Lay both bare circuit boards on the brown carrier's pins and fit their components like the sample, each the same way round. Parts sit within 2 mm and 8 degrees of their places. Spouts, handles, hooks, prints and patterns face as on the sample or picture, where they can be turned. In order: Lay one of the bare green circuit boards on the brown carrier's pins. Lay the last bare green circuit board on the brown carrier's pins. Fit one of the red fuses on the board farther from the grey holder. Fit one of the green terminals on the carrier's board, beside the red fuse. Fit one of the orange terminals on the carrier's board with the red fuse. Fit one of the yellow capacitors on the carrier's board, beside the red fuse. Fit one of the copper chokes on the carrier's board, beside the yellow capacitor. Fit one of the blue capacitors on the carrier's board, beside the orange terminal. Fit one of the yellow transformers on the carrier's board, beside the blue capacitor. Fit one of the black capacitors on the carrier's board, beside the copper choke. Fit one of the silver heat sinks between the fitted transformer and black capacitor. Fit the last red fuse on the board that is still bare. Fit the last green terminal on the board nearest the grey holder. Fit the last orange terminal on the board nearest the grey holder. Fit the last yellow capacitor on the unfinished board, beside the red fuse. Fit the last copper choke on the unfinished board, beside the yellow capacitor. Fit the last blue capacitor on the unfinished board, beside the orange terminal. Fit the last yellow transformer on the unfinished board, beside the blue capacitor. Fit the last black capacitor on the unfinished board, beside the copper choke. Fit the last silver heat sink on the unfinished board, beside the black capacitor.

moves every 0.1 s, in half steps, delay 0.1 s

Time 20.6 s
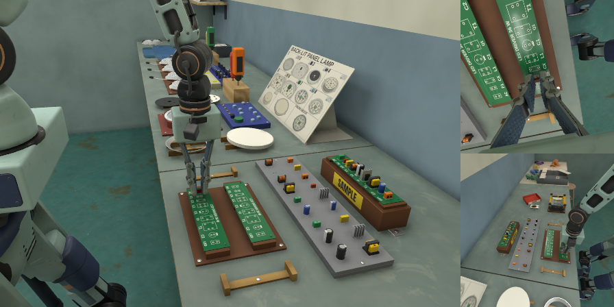C526 R482604418500600500403500475010e445454419

hold
R502504501
R502508501
R502512501
R502514501
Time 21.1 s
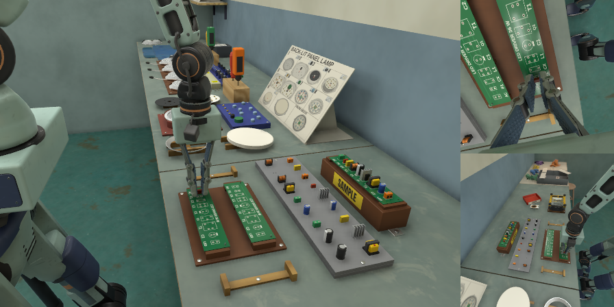C526 R482605418500600500403500475010e446454419

R500510500
hold
R500502500
hold
R500502500500500500516
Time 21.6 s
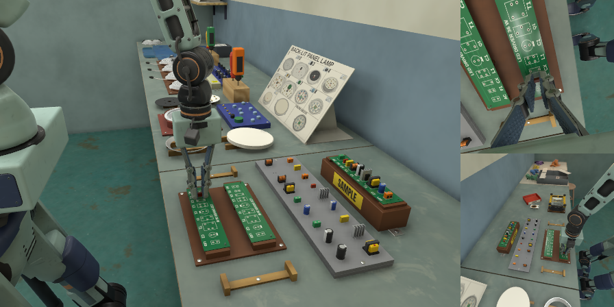C526 R482606418500600500403500475010e448455419

hold
hold
hold
R500502500
